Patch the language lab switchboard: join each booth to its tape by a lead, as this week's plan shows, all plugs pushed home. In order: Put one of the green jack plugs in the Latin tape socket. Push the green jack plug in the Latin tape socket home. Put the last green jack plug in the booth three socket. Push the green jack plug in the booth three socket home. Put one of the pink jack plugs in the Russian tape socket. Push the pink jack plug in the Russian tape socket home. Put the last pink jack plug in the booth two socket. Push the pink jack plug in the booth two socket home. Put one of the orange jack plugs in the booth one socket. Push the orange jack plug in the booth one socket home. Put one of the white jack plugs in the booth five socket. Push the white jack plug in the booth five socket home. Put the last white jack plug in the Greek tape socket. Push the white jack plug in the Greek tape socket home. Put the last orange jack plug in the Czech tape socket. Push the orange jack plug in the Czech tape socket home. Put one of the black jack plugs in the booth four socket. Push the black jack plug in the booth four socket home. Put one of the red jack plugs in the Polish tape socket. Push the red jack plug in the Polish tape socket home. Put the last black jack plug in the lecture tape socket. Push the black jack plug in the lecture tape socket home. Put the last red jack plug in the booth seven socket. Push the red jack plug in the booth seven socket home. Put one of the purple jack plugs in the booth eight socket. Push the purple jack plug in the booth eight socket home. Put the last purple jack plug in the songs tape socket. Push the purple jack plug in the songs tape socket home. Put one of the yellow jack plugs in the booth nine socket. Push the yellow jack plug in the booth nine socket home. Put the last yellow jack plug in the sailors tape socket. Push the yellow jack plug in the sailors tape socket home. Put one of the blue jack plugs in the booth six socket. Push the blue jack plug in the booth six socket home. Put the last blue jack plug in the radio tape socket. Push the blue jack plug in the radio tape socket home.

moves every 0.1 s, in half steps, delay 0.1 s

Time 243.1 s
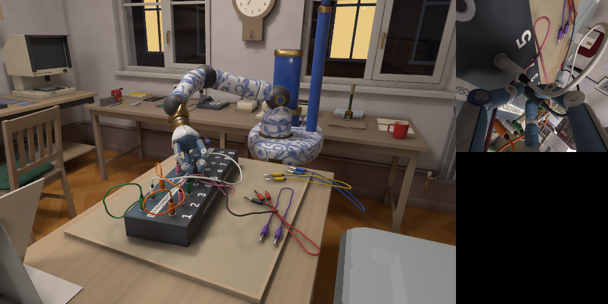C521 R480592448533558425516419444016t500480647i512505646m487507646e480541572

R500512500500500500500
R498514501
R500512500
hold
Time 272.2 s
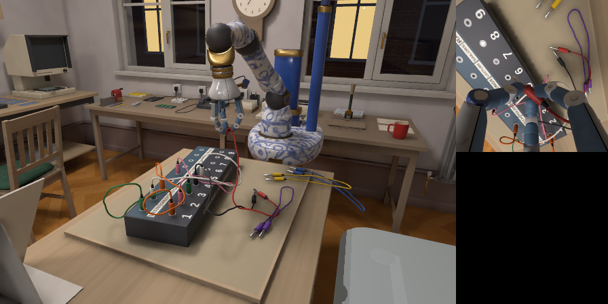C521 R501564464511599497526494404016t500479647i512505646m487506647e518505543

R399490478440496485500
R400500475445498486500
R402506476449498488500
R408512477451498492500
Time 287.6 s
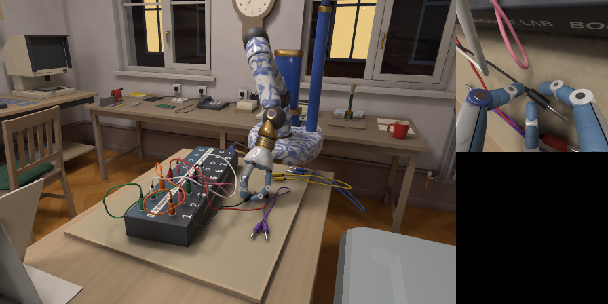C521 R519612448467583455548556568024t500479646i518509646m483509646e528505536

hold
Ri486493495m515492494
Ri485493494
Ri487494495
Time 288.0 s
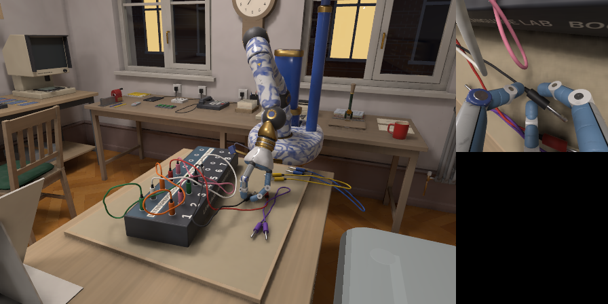C521 R519612448467583455548556568017t500479646i514506645m488506645e528505536

Ri490498496m510498496
Ri490500497m509500497
hold
hold
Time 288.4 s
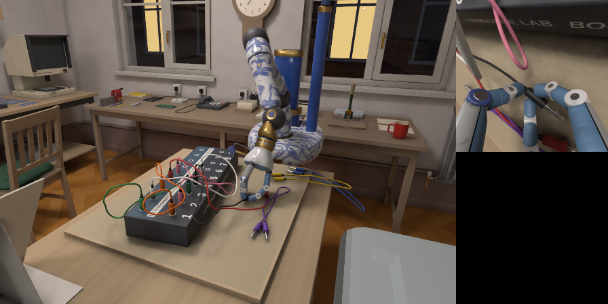C521 R519612448467583455548556568015t500479646i513504645m488504645e528505536

Ri490498496m510499496
hold
hold
R500490500
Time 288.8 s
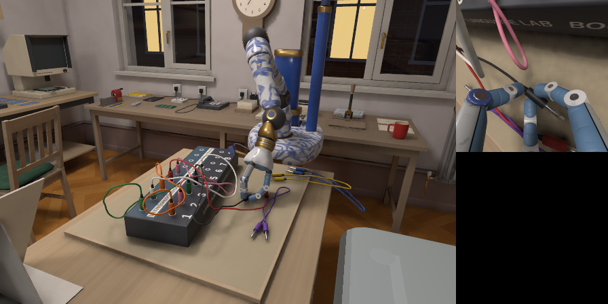C521 R519612448467583455548556568015t500479646i513504645m488504645e528505536

R502482503
R503482519500496500500
R504486538500492500500
R505492552500490500500
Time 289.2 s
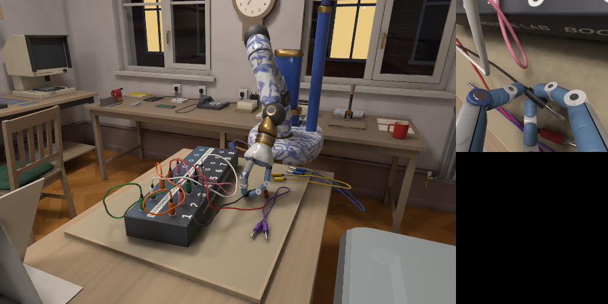C521 R519609451468583454547556568015t500479646i513504645m488504645e528503538

R509498557500490500500
R513500559500488500500
R513500563502488499500e508474541
R517500561502488499500e505478540
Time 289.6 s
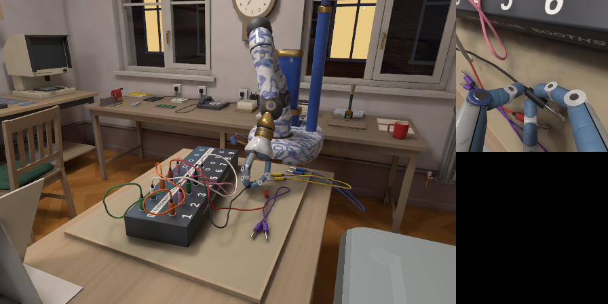C521 R522609465473583451540556573015t500479646i513504645m488504645e531495549

R519502557500488500500
R519508550500490500500
R518514541502492499500
R510518522
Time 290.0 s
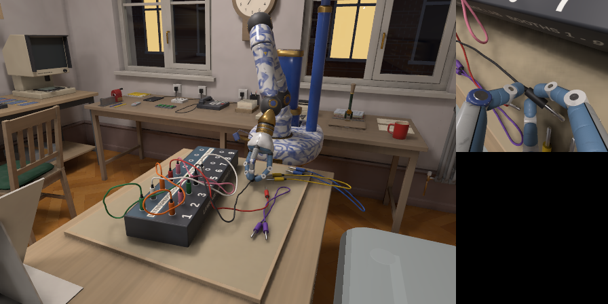C521 R526610475476583449535556575015t500479646i513504645m488504645e532492554

R503518508
R500512500
R500504500
hold
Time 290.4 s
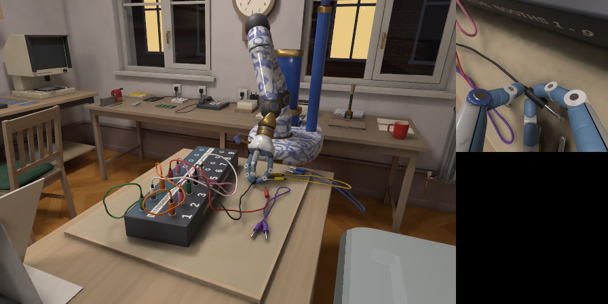C521 R527613477477583449534556576015t500479646i513504645m488504645e530493553

hold
Ri493499497m508499497
Ri497500499m503500499
R500498500i501500500m499500500
Rt500498500i501501500m499501500
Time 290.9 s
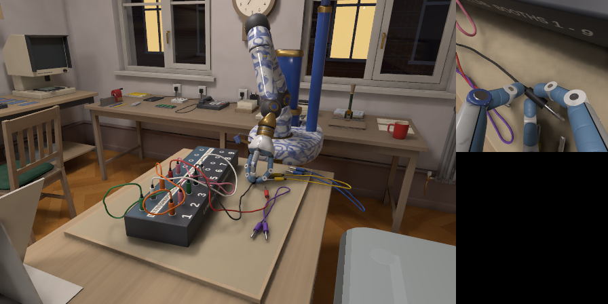C521 R527613477477583449534556576015t500479646i513504645m487504645e530493553

R500494500i501501500m499501500
R500488500t500499500
R500476500t500502500
R500466500t500502500i502502500m498502500
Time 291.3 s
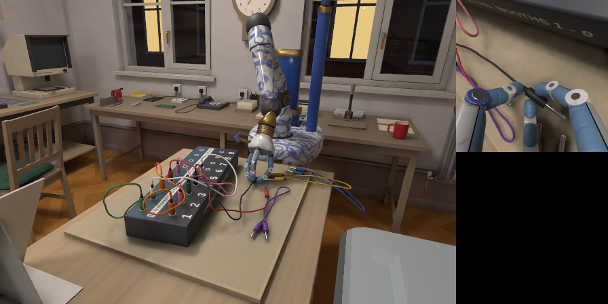C521 R527611477477583449534556576019t500478646i514505646m486505646e533491555

R498460501t500501500i503504500m497504500
R500460500i503504501m497504501
R500472500i502503501m497504501
Ri501502501
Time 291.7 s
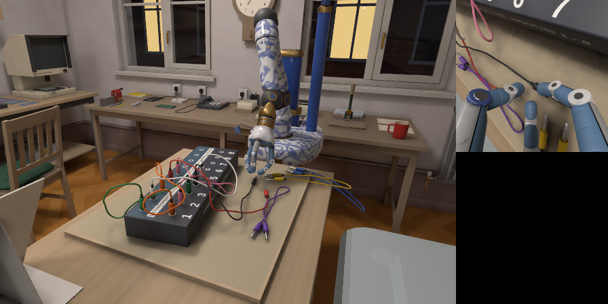C521 R527603477477583449534556576022t500479646i517508646m484508646e539488560

hold
hold
R496480498501504497500
R495458496502512492500
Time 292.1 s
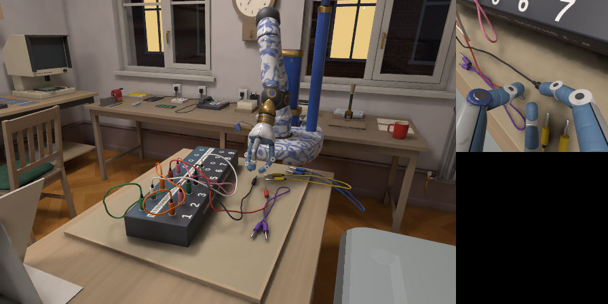C521 R527602477477583449534556576025t500479646i517510647m482510646e541487561

R494446494503524483500
R493444493506534477500
R493458493511548469500
R496476493514560464500
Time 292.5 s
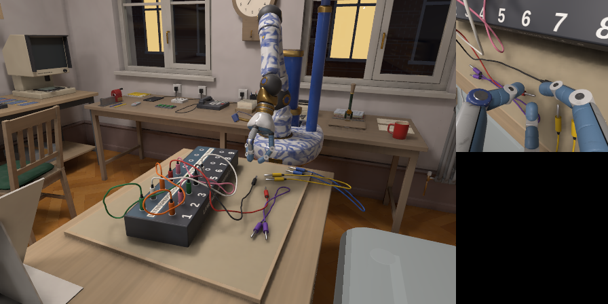C521 R525592476478587455552549570025t500479646i517510647m482510646e542485567

R497492492516566463500
R494498492517572467500e460522462
R493500493520574472500
R493500493521574477500
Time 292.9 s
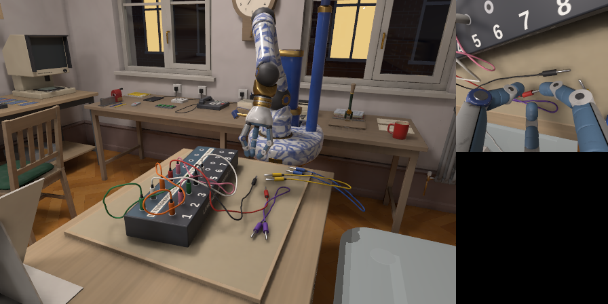C521 R524589475485596475589524538025t500479646i517510647m482510646e535488562

R493500493521576481500
R493500493523578484500
R492502491526576488500
R492502491526576492500
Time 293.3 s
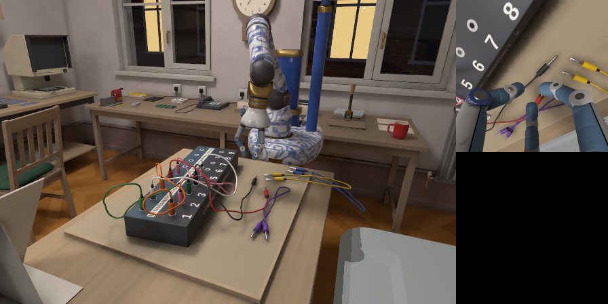C521 R523589475493600498599507484025t500479646i517510647m482510646e530494551

R493500493528576498500
R493500493528576503500
R493502493531576506500
R493502493533574509500
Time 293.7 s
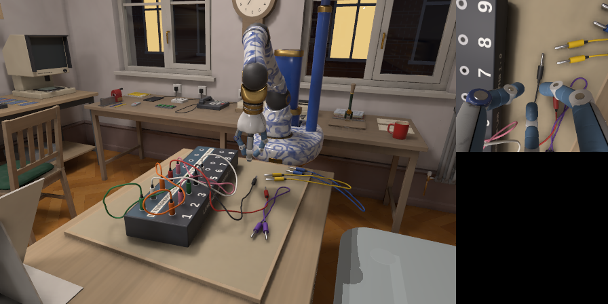C521 R522589473501598521574513435025t500479646i517510647m482510646e529503538

R493504493534572516500
R494510494534570518500
R494528494533566521500
R493550493534560523500
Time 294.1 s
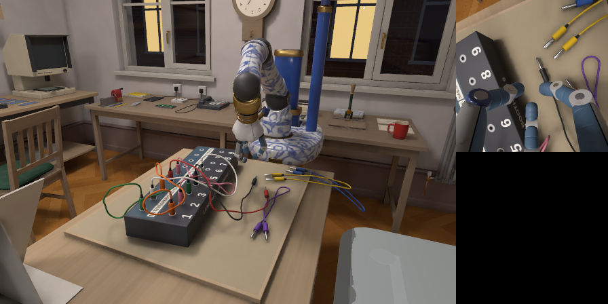C521 R520590472510589544522541412025t500479646i517510647m482510646e529520521

R494566494532550522500
R495574496525540519500
R497560499516526513500
R499540498507512507500
